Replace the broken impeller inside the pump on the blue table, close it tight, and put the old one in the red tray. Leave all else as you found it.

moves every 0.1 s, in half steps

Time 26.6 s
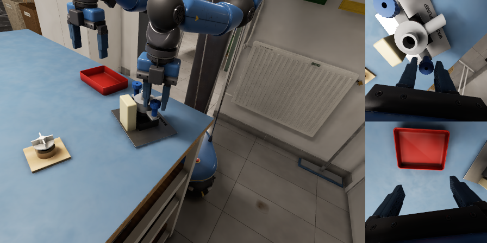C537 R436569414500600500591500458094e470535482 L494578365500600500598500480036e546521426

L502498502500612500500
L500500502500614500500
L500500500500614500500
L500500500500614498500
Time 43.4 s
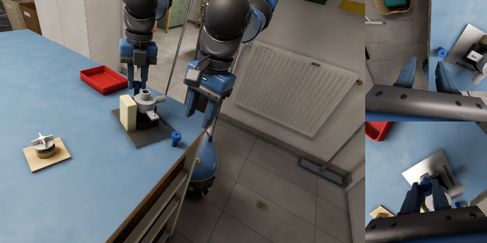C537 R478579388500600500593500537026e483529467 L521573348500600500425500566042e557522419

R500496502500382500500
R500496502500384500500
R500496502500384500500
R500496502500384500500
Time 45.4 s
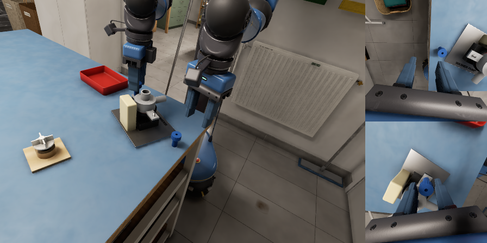C537 R478579388500600500531500595036e483529467 L521573348500600500425500566042e557522419

R500500502500618500500
R500500500500618500500
R500500500500618500500
R500498500500618498500
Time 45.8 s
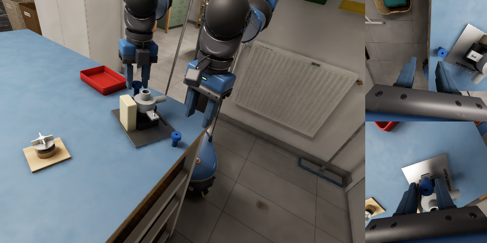C537 R478579388500600500594500534036e483529467 L521572348500600500425500566042e557522419

R500498502500618498500
R500500502500618500500
R500500500500618500500
R502498500500618500500
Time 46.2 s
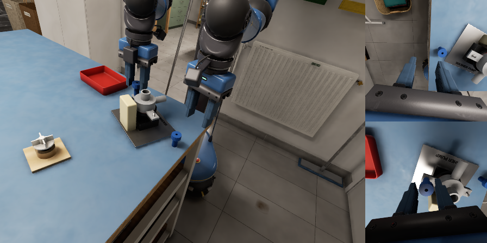C537 R478579388500600500586500448036e483529467 L521572348500600500425500566042e557522419

R500498500500618500500
R500500500500618500500
R500500500500618500500
R500498500500618500500
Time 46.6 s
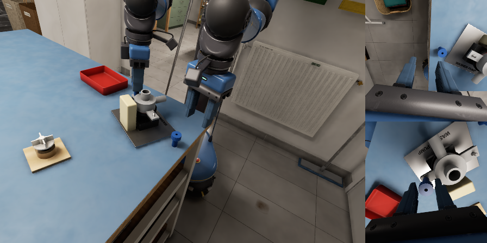C537 R478579388500600500513500401036e483529467 L521573348500600500425500566042e557522419

R500498502500618500500
R500500502500618500500
R500500500500618500500
R500500500500618500482
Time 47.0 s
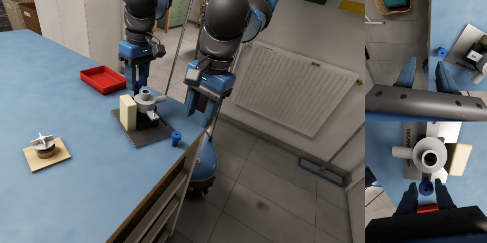C537 R478579388500600500430500428036e483529467 L521572348500600500425500566042e557522419

R500500500500618500500
R500500502500608500500
R500498500498568500500
hold
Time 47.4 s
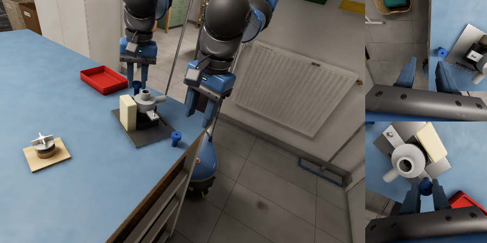C537 R478579388500600500401500483026e483529467 L521573348500600500425500566042e557522419

R500498500500504500500
hold
hold
R500498500500500500490
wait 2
R500498500500450500500
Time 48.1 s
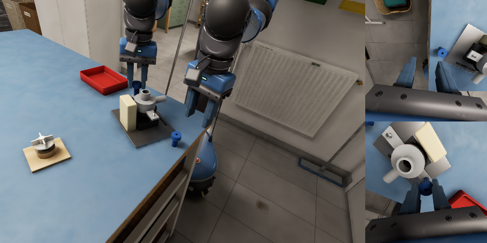C537 R478579388500600500401500484026e483529467 L521572348500600500425500566042e557522419

R500498500500400500500
R500498500500384500500
R500498500500384500500
R500498500500384500500
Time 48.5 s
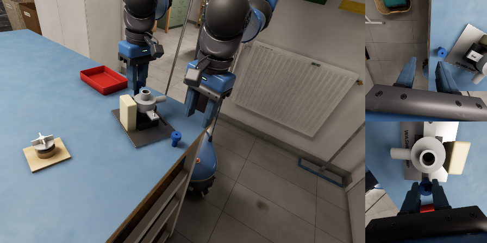C537 R478579388500600500444500417026e483529467 L521572348500600500425500566042e557522419

R500498500500384500500
R502498500500384500500
R502498502500384500500
R502498502500382500500
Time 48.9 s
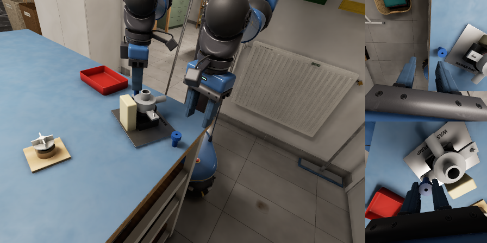C537 R478579388500600500528500404026e483529467 L521573348500600500425500566042e557522419

R500498502500382500500
R500498502500384500500
R500498502500384500500
R500498502500384500500
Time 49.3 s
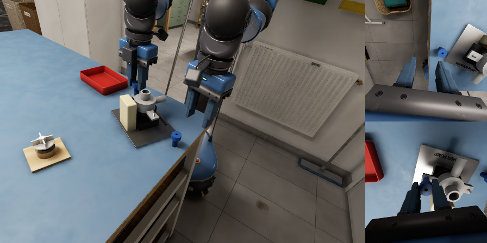C537 R478579388500600500592500461026e483529467 L521573348500600500425500566042e557522419

R500498502500382500500
R500498502500382500500
R500498502500384500500
R500498502500384500500
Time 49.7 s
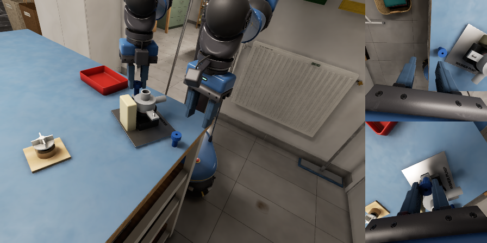C537 R478579388500600500588500547026e483529467 L521573348500600500425500566042e557522419

R500498502500384500500
R500498502500384500500
R500498502500382500500
R500498502500382500500
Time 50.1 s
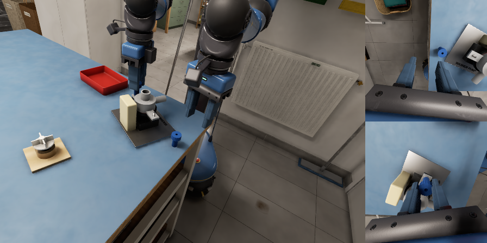C537 R478579388500600500520500598026e483529467 L521573348500600500425500566042e557522419

R500498502500384500500
R500498502500384500500
R500498500500382500500
R500498500500382500500
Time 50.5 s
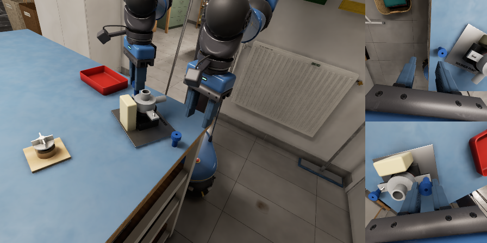C537 R478579388500600500436500577026e483529467 L521573348500600500425500566042e557522419

R500498500500390500510
R500498500500424500500
hold
R500498500500536500500
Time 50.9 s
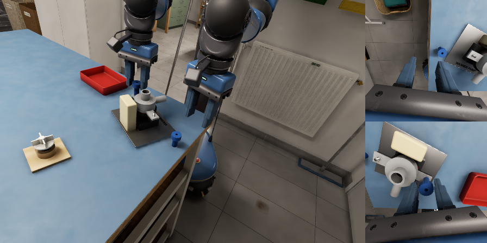C537 R478579388500600500405500532036e483529467 L521572348500600500425500566042e557522419

R500500502500592500500
R500500502500614500500
R500500500500618500500
R500500500500618500500
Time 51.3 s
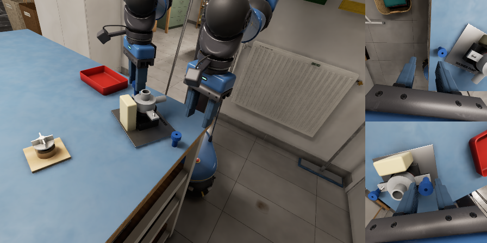C537 R478579388500600500455500589036e483529467 L521572348500600500425500566042e557522419

R500500500500618500500
R500498500500618500500
R500498500500618500500
R500500502500618500500
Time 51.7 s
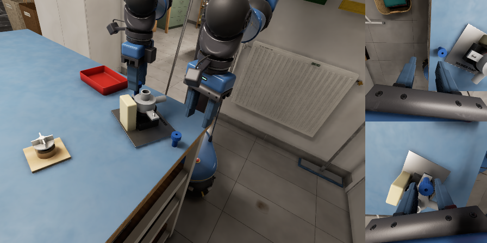C537 R478579388500600500542500591036e483529467 L521573348500600500425500566042e557522419

R500500502500618500500
R500500500500618500500
R500498500500618498500
R500498500500618498500
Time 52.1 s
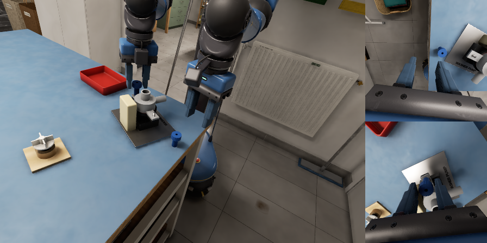C537 R478579388500600500597500524036e483529467 L521572348500600500425500566042e557522419

R500500500500618500500
R500500500500618500500
R502500502500618500500
R500498502500618500500
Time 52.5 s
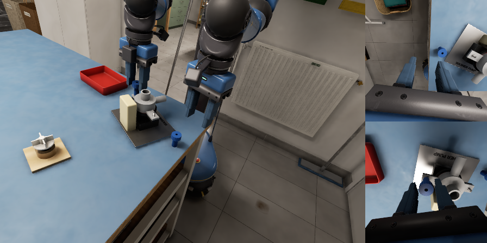C537 R478579388500600500579500439036e483529467 L521572348500600500425500566042e557522419

R500498500500618500500
R500500500500618498500
R500500500500618498500
R500500500500618500500
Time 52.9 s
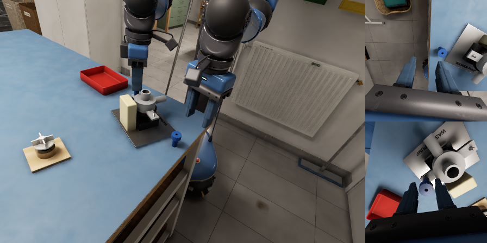C537 R478579388500600500502500400036e483529467 L521572348500600500425500566042e557522419

R500498500500618500500
R500498502500618500500
R500500502500618500482
R500500500500618500500
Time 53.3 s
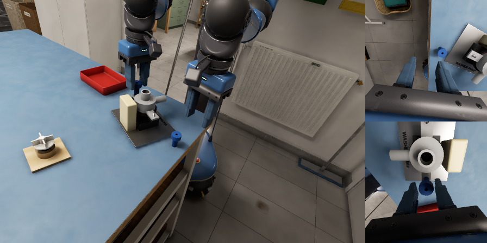C537 R478579388500600500423500436036e483529467 L521572348500600500425500566042e557522419

R500500500500610500500
R500500500500568500500
R500500500500524500500
hold
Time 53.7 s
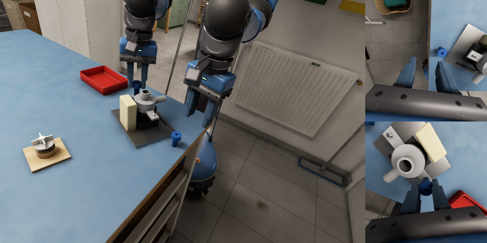C537 R478579388500600500401500484026e483529467 L521572348500600500425500566042e557522419

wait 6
R500502500
hold
hold
R500502500500450500500
R500502500500402500500
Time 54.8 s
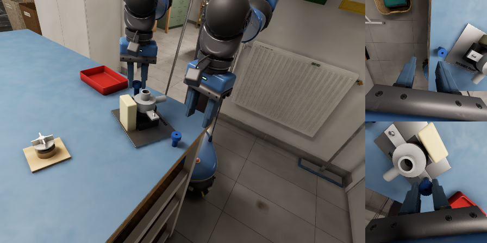C537 R478579388500600500405500470026e483529467 L521572348500600500425500566042e557522419

R500502500500384500500
R500502500500382500500
R500502500500382500500
R500502500500382500500
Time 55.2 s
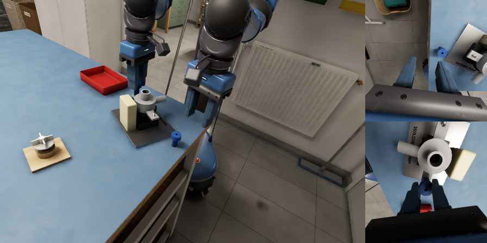C537 R478579388500600500462500407026e483529467 L521572348500600500425500566042e557522419

R500502502500382500500
R500502502500382500500
R502502502500382500500
R502502502500382500500
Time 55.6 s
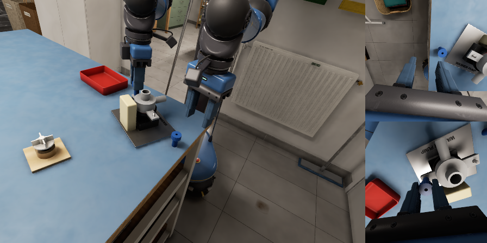C537 R478579388500600500548500412026e483529467 L521573348500600500425500566042e557522419

R500502502500382500500
R500502502500382500500
R500502502500382500500
R500502502500382500500
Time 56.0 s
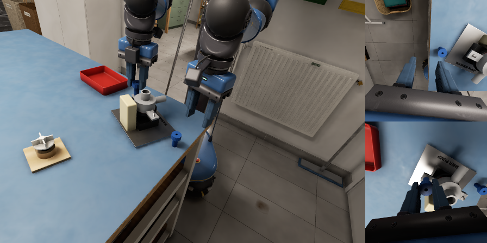C537 R478578388500600500598500482026e483529467 L521572348500600500425500566042e557522419

R500502502500382500500
R500502502500384500500
R500502502500382500500
R500502502500382500500
